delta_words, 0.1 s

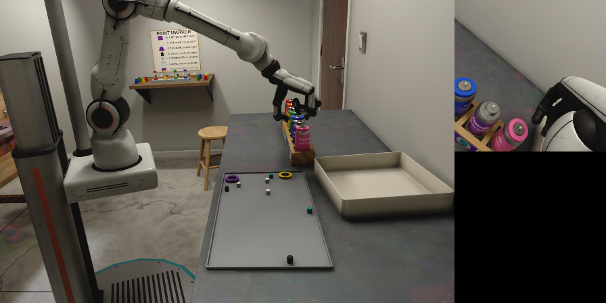R 215 359 1182, 4 100 0, 100 -4 2, 30, tips 23 30 155, 23 102 156, 9 62 105, -14 57 94, -30 57 83. Base. Camera 517, -2 36 93, 100 6 0

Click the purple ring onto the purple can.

R left 33 down 2 near 15 ccw 6 close 1t500501500i500500500m500500500r500500500l500499500 B500500500
